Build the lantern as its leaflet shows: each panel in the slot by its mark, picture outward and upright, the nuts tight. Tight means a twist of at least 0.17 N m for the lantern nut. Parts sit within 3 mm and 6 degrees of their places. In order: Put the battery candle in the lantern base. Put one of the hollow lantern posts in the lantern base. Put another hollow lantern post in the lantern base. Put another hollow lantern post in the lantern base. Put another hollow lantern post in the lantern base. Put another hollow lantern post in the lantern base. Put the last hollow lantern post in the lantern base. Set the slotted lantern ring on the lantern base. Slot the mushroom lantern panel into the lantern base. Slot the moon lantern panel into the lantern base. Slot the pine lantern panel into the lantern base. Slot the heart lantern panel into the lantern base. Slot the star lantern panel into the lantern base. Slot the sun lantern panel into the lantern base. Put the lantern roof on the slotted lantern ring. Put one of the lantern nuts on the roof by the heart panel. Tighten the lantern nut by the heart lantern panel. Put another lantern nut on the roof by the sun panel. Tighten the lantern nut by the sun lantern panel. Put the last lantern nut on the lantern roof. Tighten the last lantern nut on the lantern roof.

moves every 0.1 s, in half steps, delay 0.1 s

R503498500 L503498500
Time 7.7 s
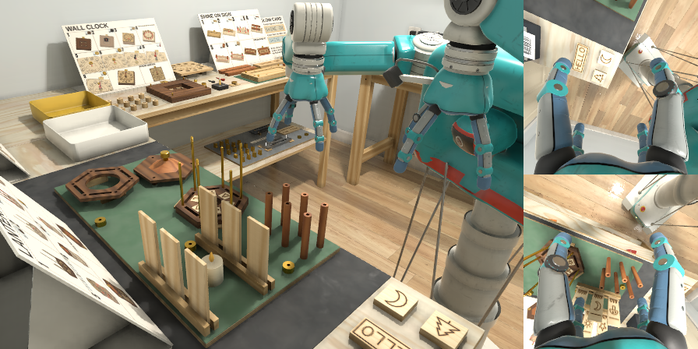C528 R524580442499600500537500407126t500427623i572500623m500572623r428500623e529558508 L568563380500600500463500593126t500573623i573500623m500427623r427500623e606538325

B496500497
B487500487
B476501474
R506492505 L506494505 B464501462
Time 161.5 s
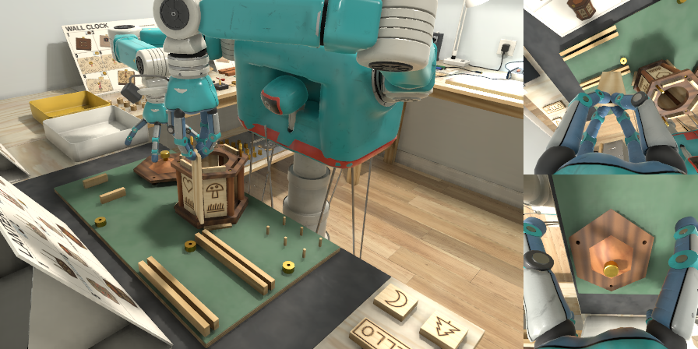C528 R440611486500600500400500500126t500406608i594500609m500592611r406500609e405559549 L477569405502600498412502548006t500509621i510500622m500490622r491500622e548521391

L538442608502548499500e506460518
L538442608502548499500e501460522
L537442607502548496500e493462527
L534448603502548496500
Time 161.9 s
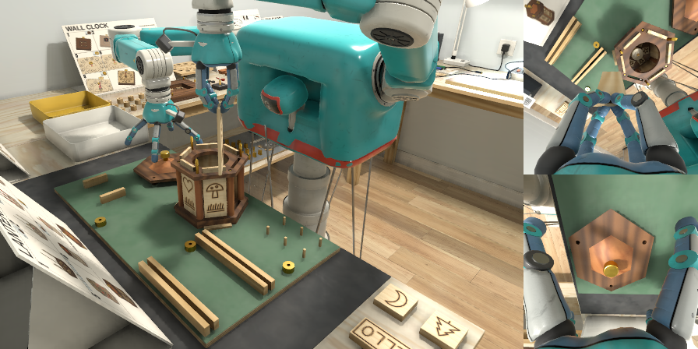C528 R440611486500600500400500500126t500406608i594500609m500592611r406500609e405559549 L486557428502600498436503577006t500509621i510500622m500490622r491500622e548512395

L527474579500536497500
L519500550502524499500
L510508525502512499500
hold
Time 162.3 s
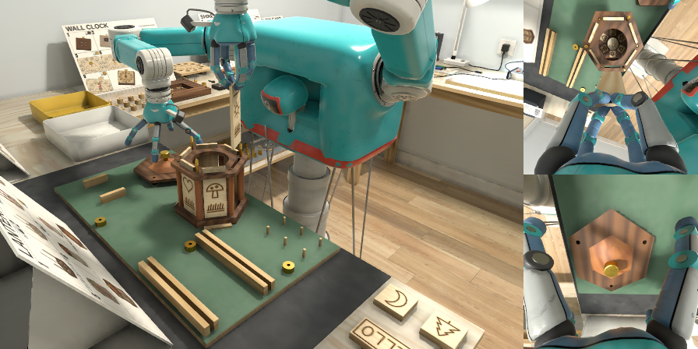C528 R440611486500600500400500500126t500406608i594500609m500592611r406500609e405559549 L490556440503600498452504588006t500509621i510500622m500490622r491500622e546510398

hold
hold
L497518500
L494540499
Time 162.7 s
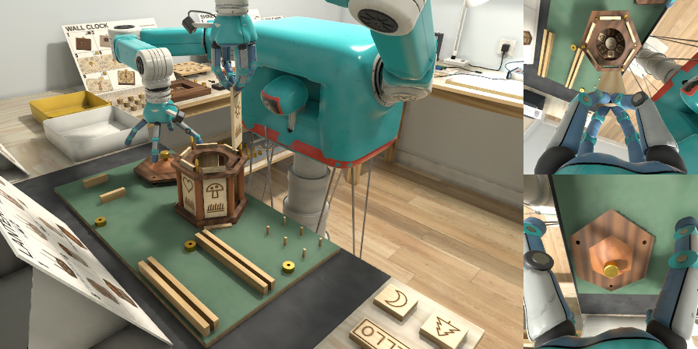C528 R440611486500600500400500500126t500406608i594500609m500592611r406500609e405559549 L489557440503600498452504588006t500509621i510500622m500490622r491500622e545511398

L496542498
L499532498
L500522500
L501512502
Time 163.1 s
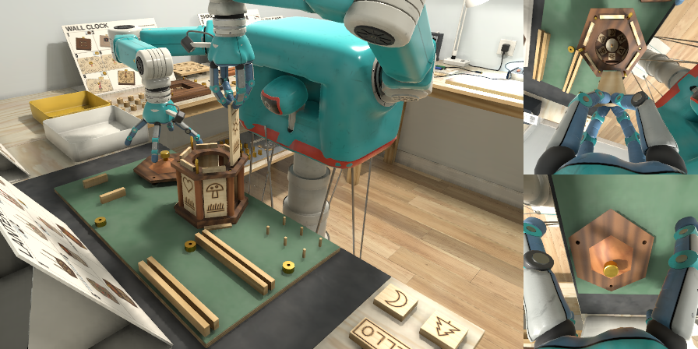C528 R440611486500600500400500500126t500406608i594500609m500592611r406500609e405559549 L489566440503600498452504588005t500509621i510500622m500490622r491500622e544515396

L501504502
hold
hold
hold
L503500500
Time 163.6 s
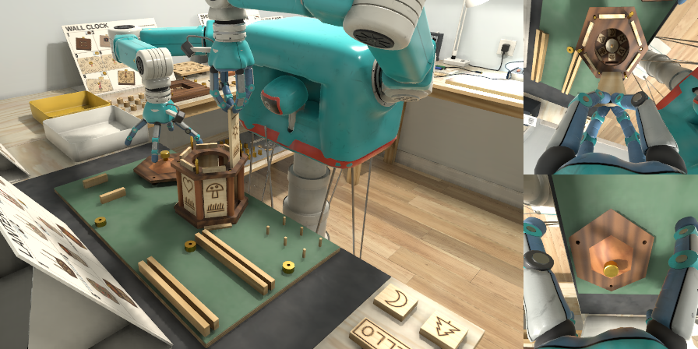C528 R440611486500600500400500500126t500406608i594500609m500592611r406500609e405559549 L489567440503600498452504588005t500509621i510500622m500490622r491500622e544515396

L503504500
L503516500
L504530502500500503500
L504544502
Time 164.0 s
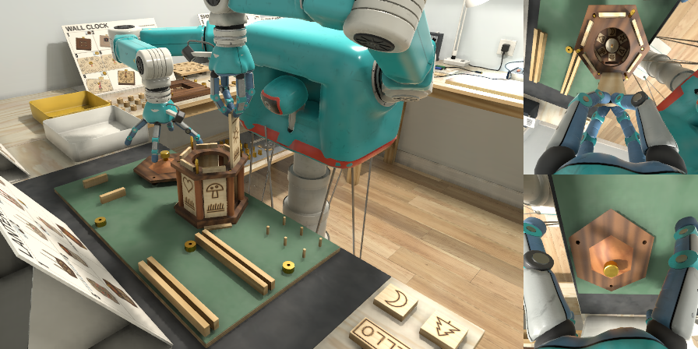C528 R440611486500600500400500500126t500406608i594500609m500592611r406500609e405559549 L489571440503600498452503588005t500509621i510500622m500490622r491500622e544517395

L503552500500500503500
L503558500500500503500e494522492
L501558502
L501552502
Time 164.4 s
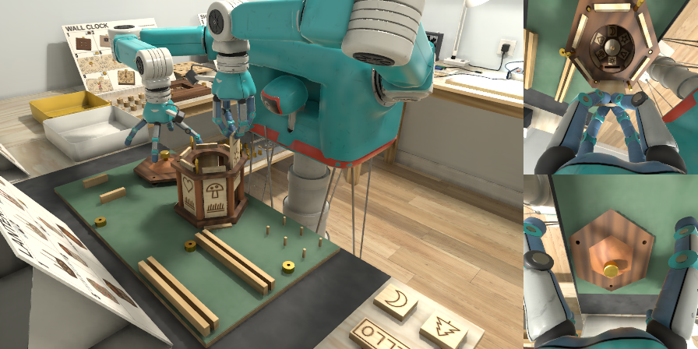C528 R440611486500600500400500500126t500406608i594500609m500592611r406500609e405559549 L489584440501600498452503588005t500509621i510500622m500490622r491500622e542522393

L501544502
L501530502
L501514502
L500504500
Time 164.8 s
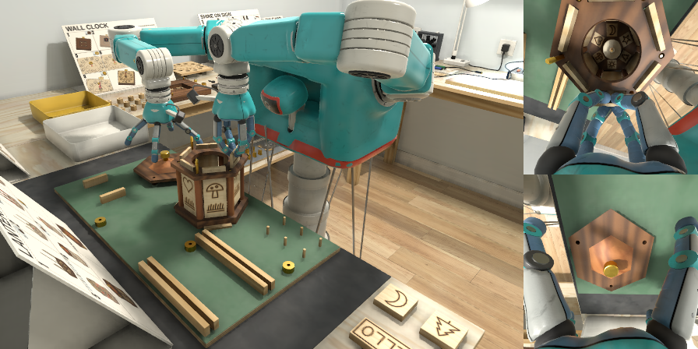C528 R440611486500600500400500500126t500406608i594500609m500592611r406500609e405559549 L489591440501600498452503588005t500509621i510500622m500490622r491500622e541526392

hold
hold
hold
R502520499498498501500 L501498502499500498500
R502542499 L501500502498500497500
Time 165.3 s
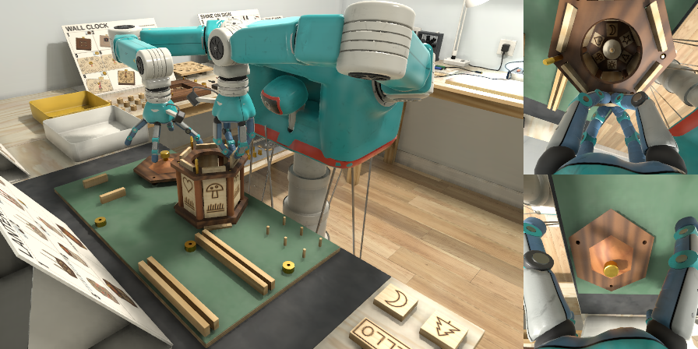C528 R440611485500600500400500500126t500406608i594500609m500592611r406500609e405560549 L489591440501600498452503588005t500509621i510500622m500490622r491500622e540526392

R501552502497500500500 L500502503
R500548500 L500506503499500498500
R502542499 L501510502
R502532499 L500510500
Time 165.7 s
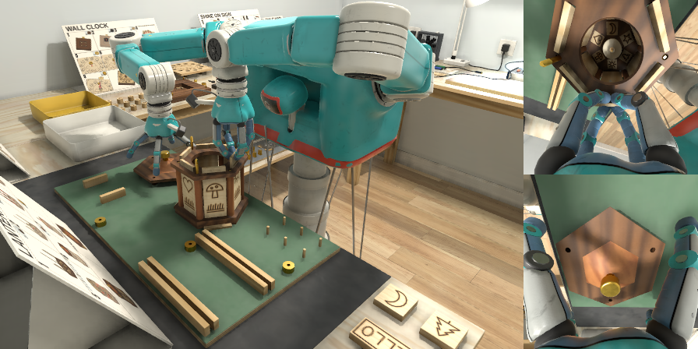C528 R440622485500600499400500500126t500406608i594500609m500592611r406500609e405566549 L489593440503600496452505588005t500509621i510500622m500490622r491500622e539527392

R501518502 L500506500i473501480r525501482
L501500502
hold
hold
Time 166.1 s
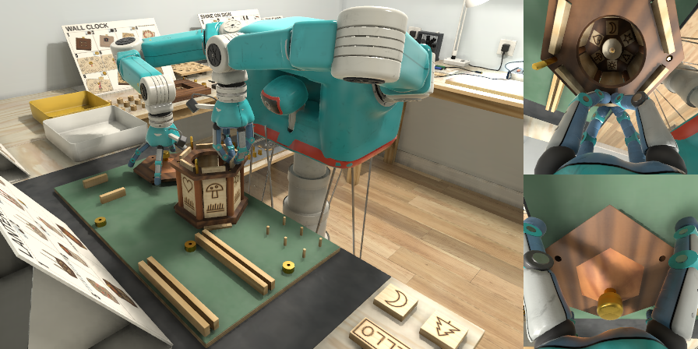C528 R440626485500600499400500500126t500406608i594500609m500592611r406500609e406568549 L489595440503600497452505588005t500509621i510500622m500490622r491500622e539528392

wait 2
Rt500505505i495500503m500495504r505500504 Lt500491495i485500491m500514492r514500492
Lt500499500i499500500m500501500r501500500
Rt500505504r505500503 Lt500501500i501500500m500499500r499500500
Rt500506504i496500502 Lt500502500i503500500m500497500r498500500
Rt500507505i495500504m500493505r502500501 Lt500503499i504500499m500497499r497500499
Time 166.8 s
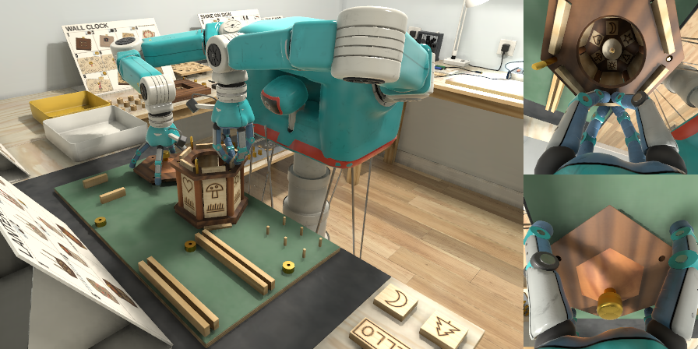C528 R440626485500600499400500500126t500412613i590500612m500588614r411500613e406568549 L489595440503600497452504588009t500511622i511500623m500488623r488500623e539528392

Ri495500504m500493505r505500504 Lt500508500i509500500m500492500r491500500
Rt500505504i495500504m500492505 Lt500510500i510500500m500490500r490500500
Rt500500499i494500504m500497501r506500504 Lt500507501i507500501m500493501
Rt500500499i494500504r507500504 Lr496500501
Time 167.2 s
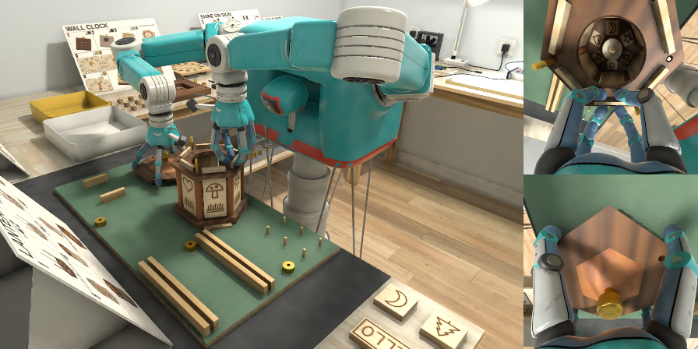C528 R440626485500600499400500500126t500417618i584500617m500583618r415500616e406568549 L489595440503600497452505588026t500520622i520500623m500480622r480500622e539528392

Ri494500504m500498501r504500503
Rt500505503i494500503m500492504r507500503
Rt500509505i487500505m500485507r514500506
Rt500513506i480500507m500479508r520500508 L501490502
L501476502
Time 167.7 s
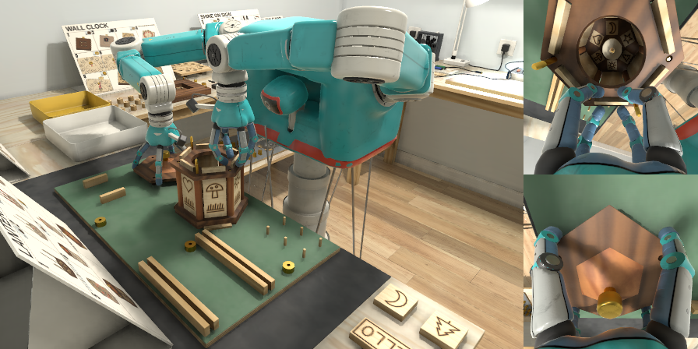C528 R440626485500600499400500500126t500419618i581500618m500581618r418500618e406568550 L489594440503600497452505588030t500522623i522500623m500478623r478500623e539528392

R501484502t500511505 L503458498498486501500
R501460502 L504440492498462501500
R500424500e495454496 L516456474498436504500e535464497
R501392502e495436496 L533502450498412504500e554484479
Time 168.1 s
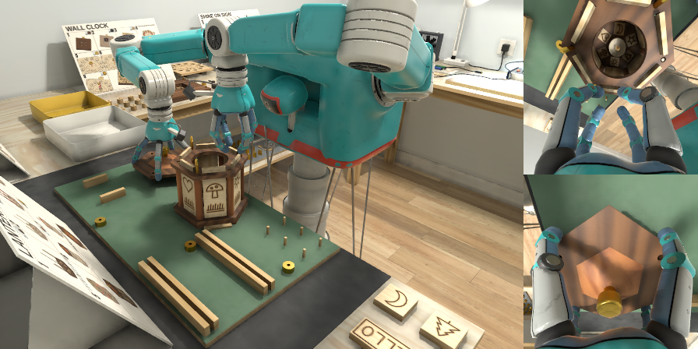C528 R439618485500600499400500500126t500419618i580500618m500580619r418500618e405563549 L490585437503600496431505572030t500522623i522500623m500478623r478500623e543522392

R508374494e499430488 L545538431498400504500e566504468
R513372484 L545548426499396506500e569514466
R531388464 L545548426499396506500e571516469
R554414437 L547546428500396503500e567518474
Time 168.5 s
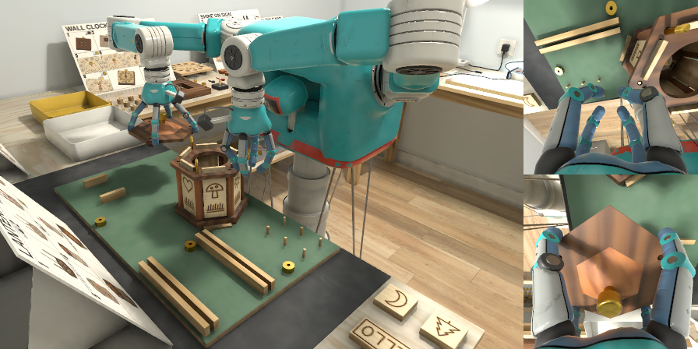C528 R443593481500600498400500500126t500419618i580500618m500580619r419500618e406549543 L499595422502600498400502504030t500522623i522500623m500478623r478500623e558524385

R570440419501502502500 L548548426500396503500e567516480
R575452409501502502500 L545548426500396503500
R580458409 L545546426500396503500
R580460409 L545546426500396503500
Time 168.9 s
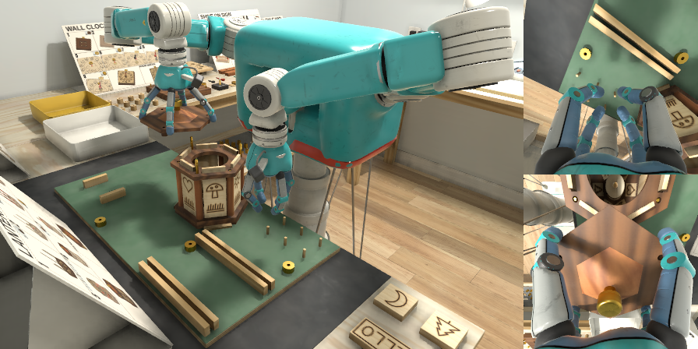C528 R458582462500600500400500501126t500419618i580500618m500580619r419500618e415542519 L509606406501600499426500433030t500522623i522500623m500478623r478500623e572528381

R568480422500502500500 L541542434500406503500
R543512450 L535534448500424503500
R520524476 L521520468500450500500
R507514495 L510506486500478500500
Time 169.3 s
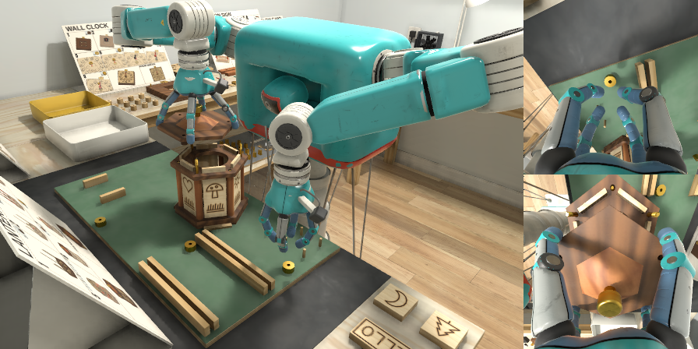C528 R469583450500600500400500502126t500419618i580500618m500580619r419500618e424542505 L516614394500600500474500403030t500522623i522500623m500478623r478500623e582532380

R503500500t500510504i480500507
hold
hold
hold
R514496488
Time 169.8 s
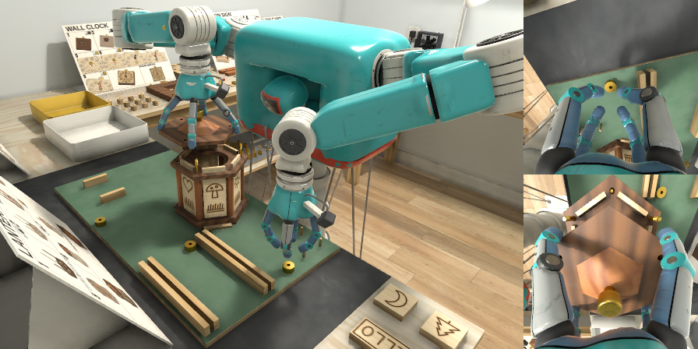C528 R469584450500600500400500502126t500419618i580500618m500580619r419500618e424542505 L516614393500600500476500403030t500522623i522500623m500478623r478500623e582532380

R526496474
R532498465
R530500469
R517504483
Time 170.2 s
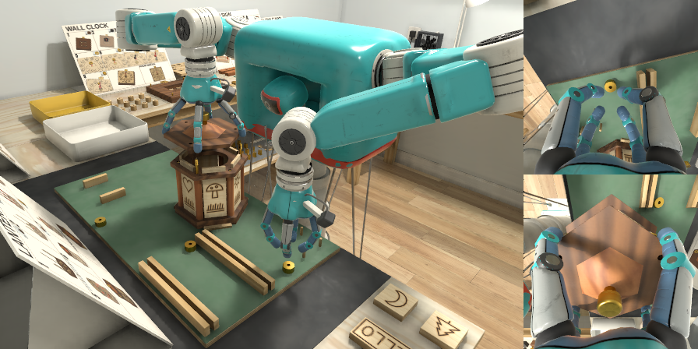C528 R474584444500600500400500501126t500419618i580500619m500580619r419500618e430542499 L516614393500600500476500403030t500522623i522500623m500478623r478500623e582532380

R507508495
R501510502
R501508502
hold
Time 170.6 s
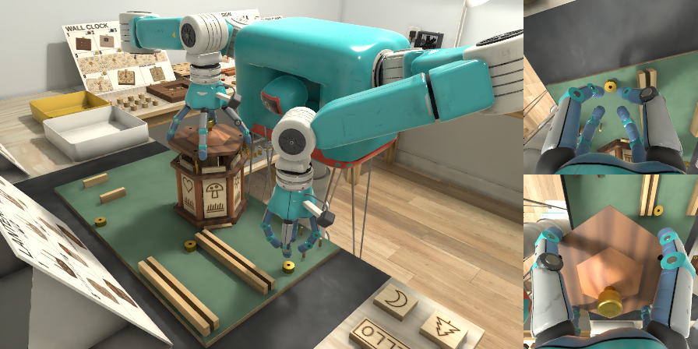C528 R475587443500600500400500502126t500419618i580500619m500580619r419500618e430544498 L516614393500600500476500403030t500522623i522500623m500478623r478500623e582532380

hold
hold
R501510502 L502524503e489506498
R501524502 L502550503
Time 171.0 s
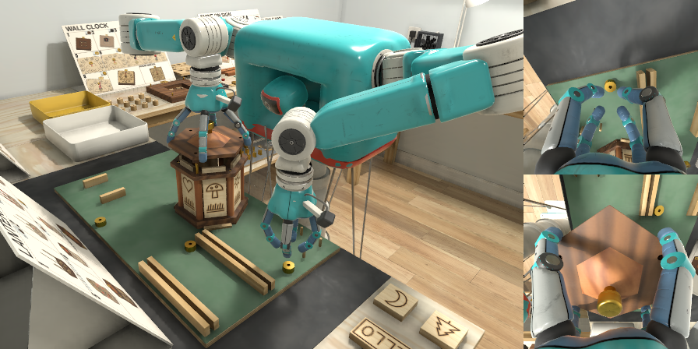C528 R475587443500600500400500501126t500419618i580500619m500580619r419500618e430544498 L516615393499600500476500403030t500522623i522500623m500478623r478500623e581533380

R501528502t500509504i479500507r519500507 L501556502
R501522502 L502544499
R501510502 L503524500
hold
